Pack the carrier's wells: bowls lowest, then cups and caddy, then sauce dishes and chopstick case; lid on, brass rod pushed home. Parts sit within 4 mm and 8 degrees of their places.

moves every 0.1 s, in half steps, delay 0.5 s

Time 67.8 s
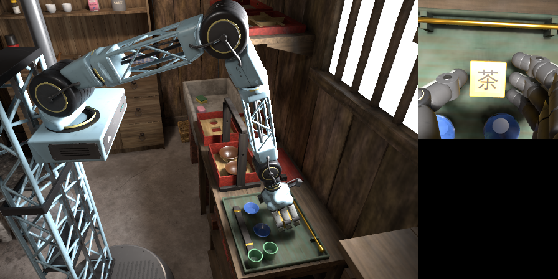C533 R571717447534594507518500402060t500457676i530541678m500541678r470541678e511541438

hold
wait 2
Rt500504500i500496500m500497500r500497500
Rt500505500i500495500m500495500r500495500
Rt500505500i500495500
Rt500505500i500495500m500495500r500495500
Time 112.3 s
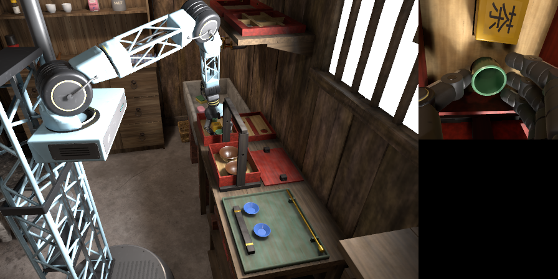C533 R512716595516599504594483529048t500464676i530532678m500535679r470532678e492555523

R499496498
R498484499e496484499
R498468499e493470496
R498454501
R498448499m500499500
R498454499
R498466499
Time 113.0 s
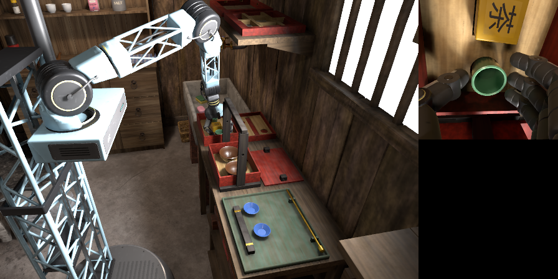C533 R512716595516599504594483529056t500459676i530538678m500539678r470538678e492554523

R498482501
hold
hold
R486496508502502491500t500502500i500498500m500499500r500498500
R471490516506504482500t500506500i500495500m500495500r500495500
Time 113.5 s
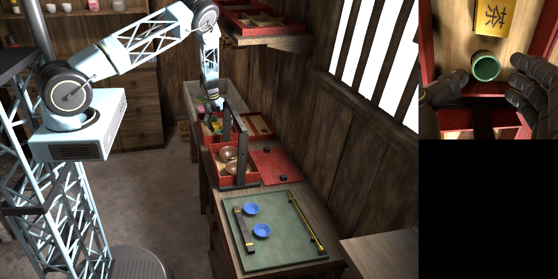C533 R512705595517599504594483529056t500459676i530538678m500539678r470538678e491545520

R455482524506504476500t500509500i500491500m500492500r500491500e419454569
R450482523507504473500t500511500i500489500m500489500r500489500e418462567
R450482523508504469500t500503499i500499500m500499500r500499500e409468572
R447482526508504467500t500510497i500496499m500496499r500496499e400476576
R442480532507506465500t500502500i500498500m500499500r500498500
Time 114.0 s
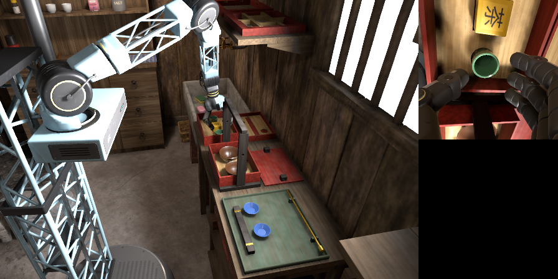C533 R510703596520598504594480528055t500460676i530538678m500538678r470538678e486541525

R440480532509506464500t500504500i500495500m500496500r500495500
R440482532509506464500t500501501m500496500
R444490529509506464500i500499500m500499500r500499500
R451504525508504469500t500509498i500495499m500496499r500495499
R467522517505502478500t500500501i500499500m500499500r500499500
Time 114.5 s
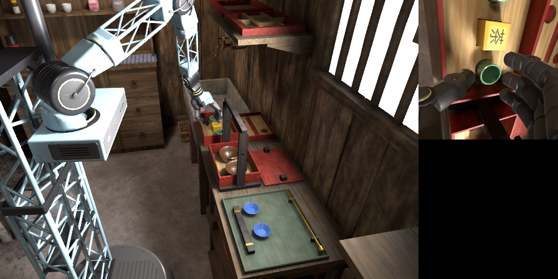C533 R499699602544589510587455522036t500471675i530529678m500530678r470530678e463534542

R484528508503502489500t500503500i500498500m500498500r500498500
R494520502t500496501i500501501m500500501r500501501
hold
Ri500501500r500501500
hold
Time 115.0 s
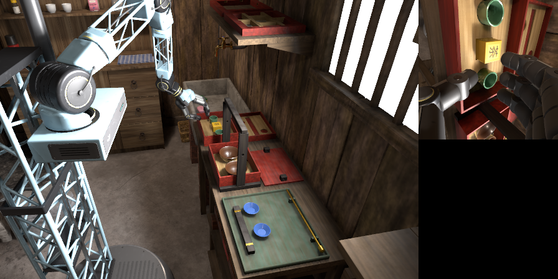C533 R486696610567573514571432514027t500476675i530524678m500526677r470524678e446540556

hold
R501500498
hold
R503500497
hold
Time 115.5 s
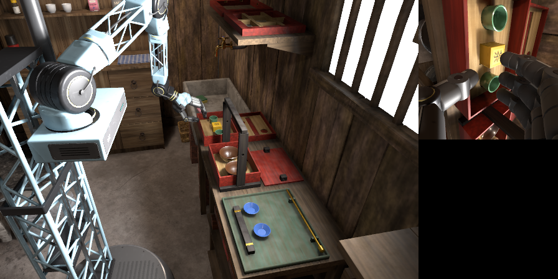C533 R485699610569571514569429513029t500473676i530525678m500525678r470525678e445543557

hold
hold
R498520499
R498542499
R498560499
R500562500
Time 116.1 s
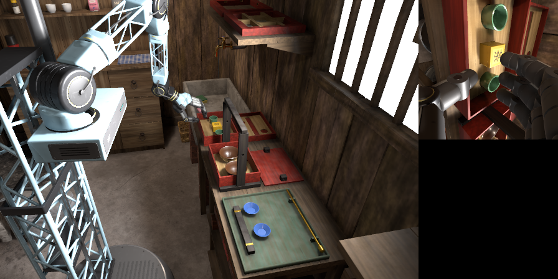C533 R485700610569571514570429513029t500473676i530525678m500525678r470525678e445543557

R498560499
R498554499
R498542501500500500500
R500532500
R499518498
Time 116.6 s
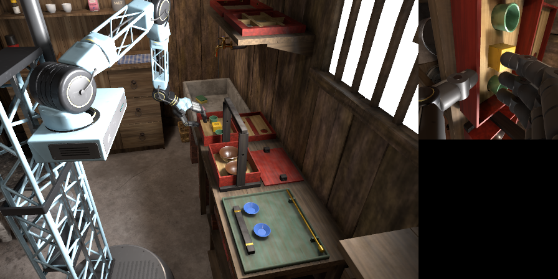C533 R485710610569571513570429513029t500473676i530525678m500525678r470525678e446552560

hold
hold
R500498500
hold
hold
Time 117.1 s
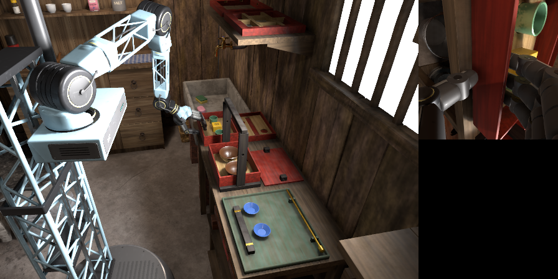C533 R485720610570571513569429513029t500473676i530525678m500525678r470525678e446561563

hold
R498498501
hold
hold
R500500500
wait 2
Rt500503500i500497500m500496500r500497500
Rt500504500i500495500m500495500r500495500
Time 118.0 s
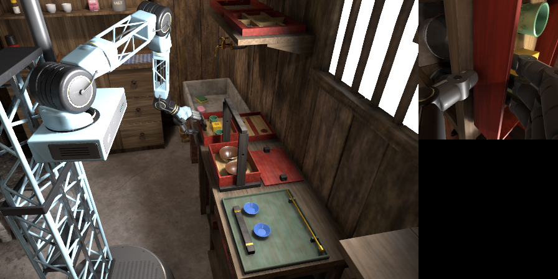C533 R484720610569571513570429513029t500473676i530525678m500525678r470525678e446561563

Rt500504500m500495500
Rt500504500i500495500m500495500r500495500
Rt500504500i500495500m500495500r500495500
Rt500504500i500495500m500495500r500495500
Rt500504500i500495500m500495500r500495500
Rt500501500i500495500m500494500r500495500
Rt500503499i500498499m500498499r500498499
Rt500511495i500495497m500494497r500495497
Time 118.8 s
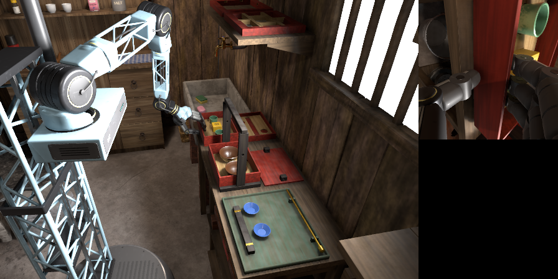C533 R484720610569571513570429513019t500477676i530519678m500519678r470520678e446561563

Rt500519492i500491496m500491496r500491496
Rt500521491i500490496m500490496r500490496
R498498501i500490496m500489496r500490496
Rt500517493i500489496r500489496
R500490500t500516493m500488495
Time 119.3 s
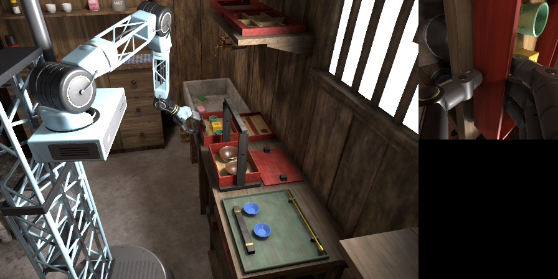C533 R485720610569571513570430513012t500480675i530515678m500515678r470515678e446561563

R500476500
R500460500
R500452500
R502452499
R499454498
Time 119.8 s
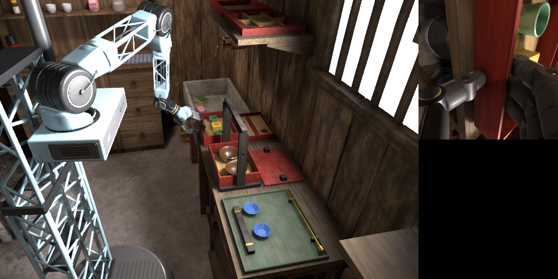C533 R484720610568572513570430513007t500484674i530515678m500514678r470515678e446561562

R498464499
hold
hold
hold
R500494500502500493500
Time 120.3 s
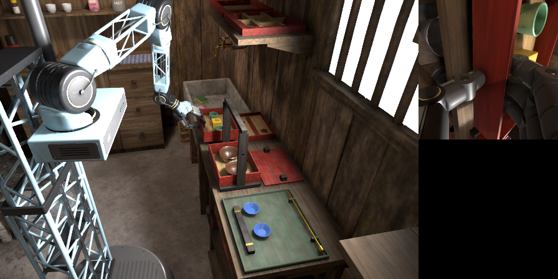C533 R484711610568573513571431514008t500483674i530515678m500515678r470515678e447552560

R499494498502500491500
hold
R498496499502500491500
hold
hold
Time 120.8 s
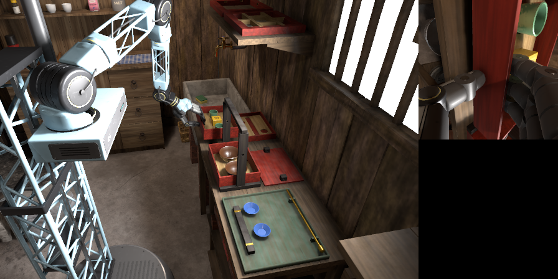C533 R484709610568572513571431513008t500483674i530515678m500515678r470515678e446550559

R476486494
R450478491500502494500
R418468487
R402462482502504493500
R400460473t500516494i500488495r500489495e444464509
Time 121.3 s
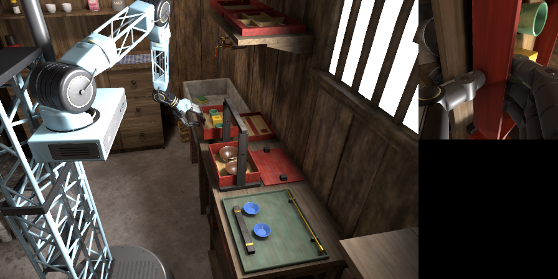C533 R484709610569571513570430513008t500483674i530515678m500515678r470515678e446551560

R405462461500504494500e446468508
R429468436500504494500e459468503
R456478412500506494500e475472498
R491486395e492478494
R510494390500504492500e504482493
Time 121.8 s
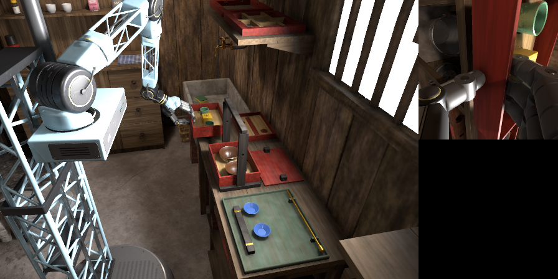C533 R466702606569571513570429511008t500483674i530515678m500515678r470515678e437544561

R522496387500504492500e511486493
R520496389500506494500e513496494
R518496390e515496496
R518498388500504494500e518502497
R520498387500504492500e518508497
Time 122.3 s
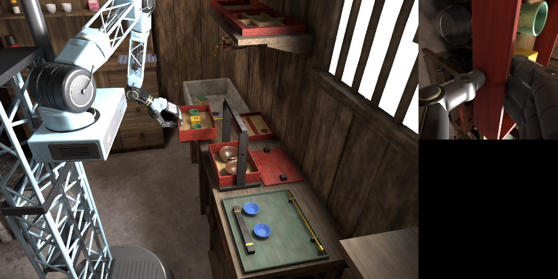C533 R457698586570570511570429510008t500483674i530514678m500514678r470515678e434537559

R520496389500504492500e520512499
R520496389500504492500e525516500
R519494392500504492500e529520501
R518498398e529526501
R519498408500504494500e526528504
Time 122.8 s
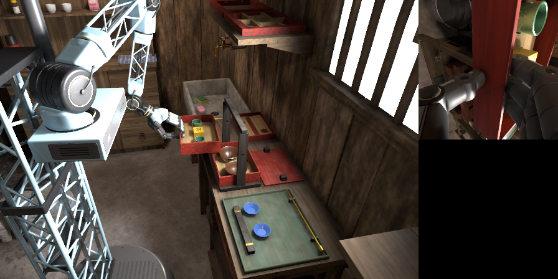C533 R462698558571570509570429507008t500483674i530514678m500514678r470515678e441536556

R515500426e518528506
R511498447e512524507
R505498472e502516508
Re494506508
Re490504509
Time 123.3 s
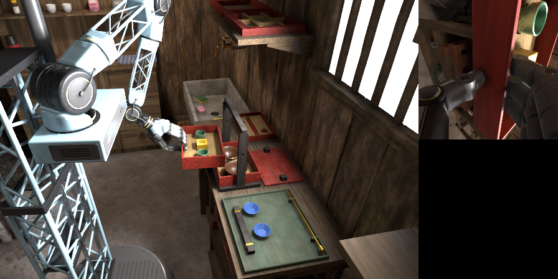C533 R467698532571570507569428505008t500483674i530514678m500514678r470515678e450541554

R498496501500500492500t500515495r500488495e490504511
Re490504509
Re490502511
hold
R500496500500500494500
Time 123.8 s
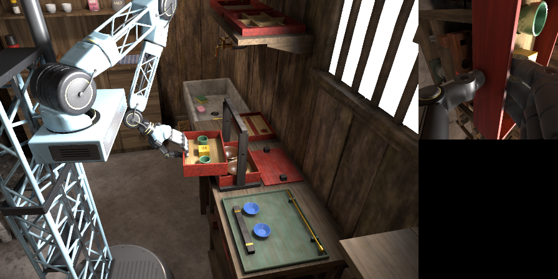C533 R469698525571570507569428505008t500483674i530514678m500514678r470515678e453544553

R504496501
R513496501
R521498501500500492500
R526498504
R525498508
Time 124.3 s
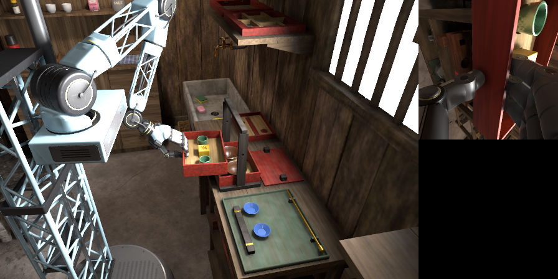C533 R469698525572569507569428505008t500483674i530514678m500514678r470514678e453544553

R525496510
R527494507
R528494505
R529494499500498494500
R529496492501492496500
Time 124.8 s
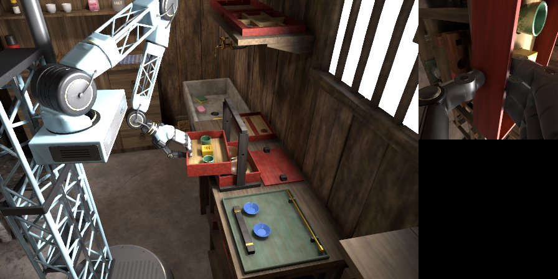C533 R474699526573568506568427506008t500483674i530514678m500514678r470514678e455544552

R534496487501490496500
R540496485500488494500
R545496490500490494500
R548496495500492494500
R554496500500494494500
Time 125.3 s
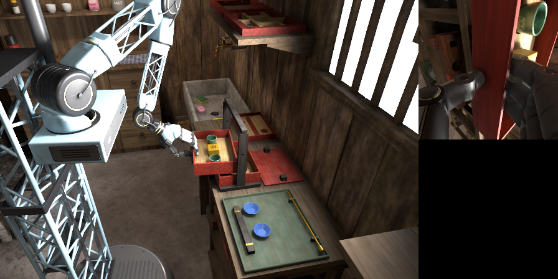C533 R481699527572569508568427507008t500483674i530514678m500514678r470514678e458542549

R559498505
R556498510
R550496509
R535494507
hold
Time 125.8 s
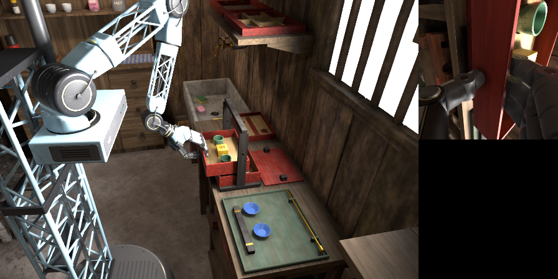C533 R493699525572569513567427513008t500483675i530514678m500514678r470514678e465541543

hold
hold
hold
R500502500502500493500
R500506500504500493500
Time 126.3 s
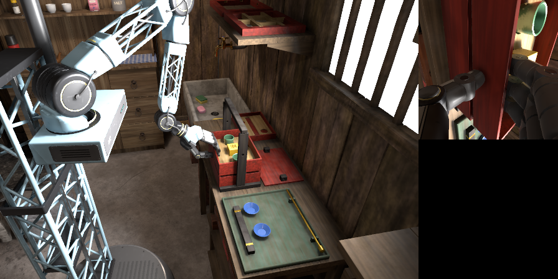C533 R504699527572569513567427513008t500483675i530514678m500514678r470514678e469539539

R498510501504500493500
R496506499
R493502498
R496498499501500496500
R498496499501500498500
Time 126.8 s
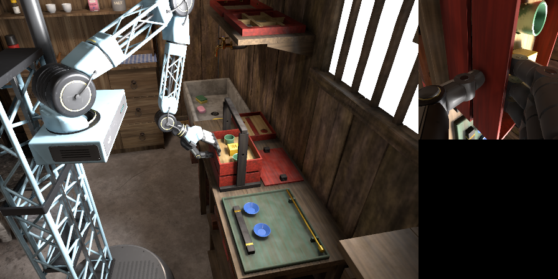C533 R504700527572568514567427513008t500483675i530514678m500514678r470514678e470540540

R499494498502500499500t500515495i500488494r500488494
R499494498500500500500
R500494500
R500494500501500498500
hold
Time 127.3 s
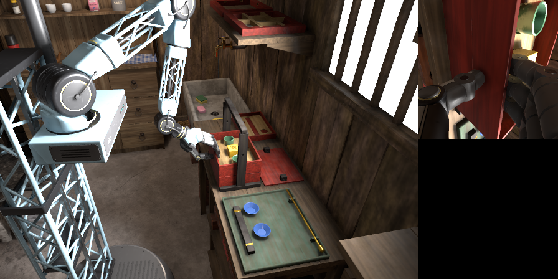C533 R503702527572568514567427512008t500483675i530514678m500514678r470514678e470542540

hold
hold
R500500500500500500500t500507497i500494497m500494497r500494497
Rt500501500i500499500m500499500r500499500
R499498498t500499500i500501500m500501500r500501500
